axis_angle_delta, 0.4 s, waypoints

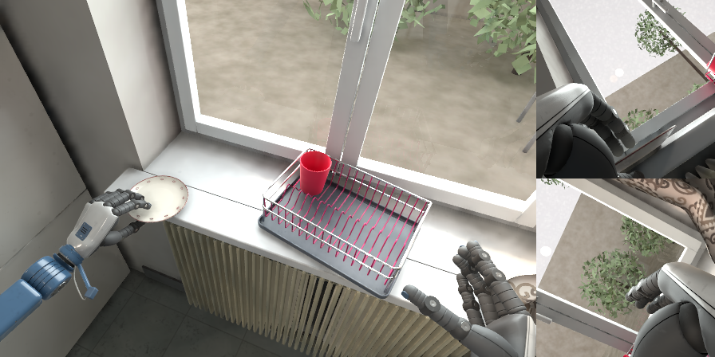R 754 -222 1168, 38 91 16, 92 -37 -9, 136, tips 21 -15 175, 30 148 177, 6 149 178, -18 150 173, -40 147 146. L 653 511 876, 87 1 -49, -49 -1 -87, 34, tips 22 -38 177, 30 -94 178, 6 -93 177, -18 -92 173, -40 -95 155. Camera 350 -136 1668, 58 39 -71, 58 -81 3

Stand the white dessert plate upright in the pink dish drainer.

right position: 0.0 0.0 0.0; rotation: 0.46 -0.84 0.28 0.1
left position: 0.1 0.1 0.0; rotation: 0.21 -0.98 0.00 0.9; gripper: 2.2; thumb: 0.0 -0.6 0.0; index: 0.0 0.7 0.0; middle: 0.0 0.7 0.0; ring: 0.0 0.8 0.0; little: 0.0 0.9 0.0
